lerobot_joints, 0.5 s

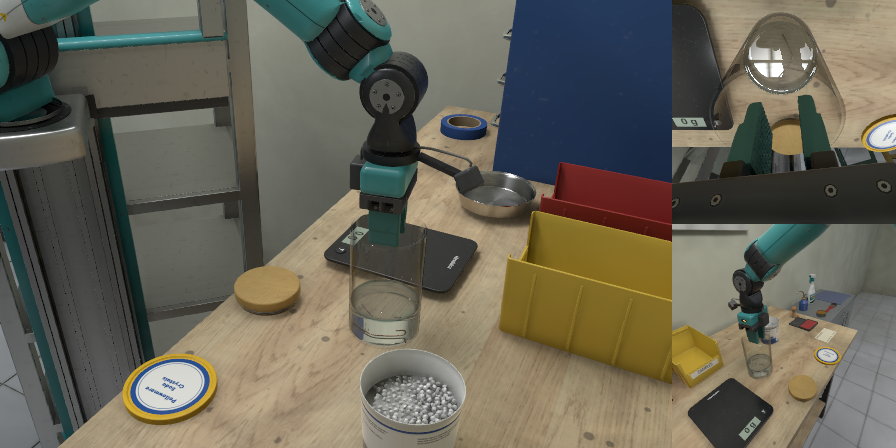R joints -55 53 81 0 47 -1, 545 353 166, 0 0 -100, 83 -56 0, 26. Torso joints 857. Camera 1196 86 577, -83 25 -50, 29 96 0
{"j1.pos": -55.2, "j2.pos": 52.6, "j3.pos": 80.6, "j4.pos": -0.1, "j5.pos": 46.7, "j6.pos": -0.6, "grip.pos": 27, "t1.pos": 856.5}

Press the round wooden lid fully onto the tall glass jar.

{"j1.pos": -56.6, "j2.pos": 38.1, "j3.pos": 102.8, "j4.pos": 0.1, "j5.pos": 39.2, "j6.pos": 4.8, "grip.pos": 81, "t1.pos": 856.5}
